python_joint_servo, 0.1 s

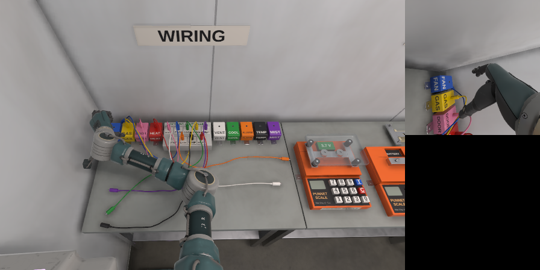R joints 61 5 -71 85 7 -62 21, 656 167 152, 60 -18 -78, 60 74 30, 96, tips 15 -13 123, 24 106 124, 6 105 126, -10 40 66, -22 40 59. Torso joints 687. Base. Camera 114 -176 910, 54 -2 -84, -2 -100 1
arm.servo_j([1.069, 0.096, -1.237, 1.475, 0.126, -1.084, 0.370])
arm.gripper.move(0.096)
arm.move_thumb(0.015, -0.013, 0.123)
arm.move_index(0.024, 0.106, 0.124)
arm.move_middle(0.006, 0.105, 0.126)
arm.move_ring(-0.010, 0.040, 0.066)
arm.move_little(-0.022, 0.040, 0.059)
torso.move(0.687)
base.move(0.000, 0.000, 0.000)

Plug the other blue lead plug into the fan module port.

arm.servo_j([1.070, 0.096, -1.233, 1.475, 0.123, -1.089, 0.375])
arm.move_thumb(0.015, -0.005, 0.124)
arm.move_index(0.024, 0.103, 0.125)
arm.move_middle(0.006, 0.101, 0.125)
arm.move_little(-0.022, 0.039, 0.059)
